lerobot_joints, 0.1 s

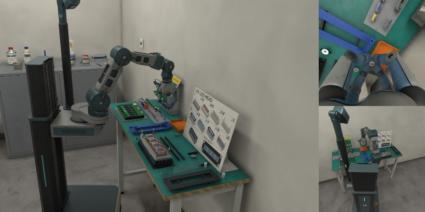R joints 47 -71 23 90 -4 62 24, 567 68 142, 8 7 -99, 99 7 8, 10, tips 0 -14 157, 13 0 157, 0 15 157, -15 0 157. Torso joints 537. Base. Camera 448 -1642 792, 4 93 -36, 100 -3 3
{"j1.pos": 47.4, "j2.pos": -71.4, "j3.pos": 22.5, "j4.pos": 89.7, "j5.pos": -4.1, "j6.pos": 62.0, "j7.pos": 23.7, "grip.pos": 6, "thumb_x.pos": 0.0, "thumb_y.pos": -14.4, "thumb_z.pos": 157.2, "index_x.pos": 13.5, "index_y.pos": 0.0, "index_z.pos": 157.5, "middle_x.pos": 0.0, "middle_y.pos": 14.6, "middle_z.pos": 157.0, "ring_x.pos": -14.7, "ring_y.pos": 0.0, "ring_z.pos": 157.2, "t1.pos": 537.0, "forward.pos": 0.0, "left.pos": 0.0, "turn_left.pos": 0.0}

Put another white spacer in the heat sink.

{"j1.pos": 48.9, "j2.pos": -72.6, "j3.pos": 19.1, "j4.pos": 94.5, "j5.pos": 2.9, "j6.pos": 62.5, "j7.pos": 35.3, "grip.pos": 0, "thumb_x.pos": 0.0, "thumb_y.pos": -10.7, "thumb_z.pos": 155.6, "index_x.pos": 9.0, "index_y.pos": 0.0, "index_z.pos": 155.1, "middle_x.pos": 0.0, "middle_y.pos": 9.7, "middle_z.pos": 154.5, "ring_x.pos": -9.3, "ring_y.pos": 0.0, "ring_z.pos": 154.5, "t1.pos": 537.0, "forward.pos": 0.0, "left.pos": 0.0, "turn_left.pos": 0.0}
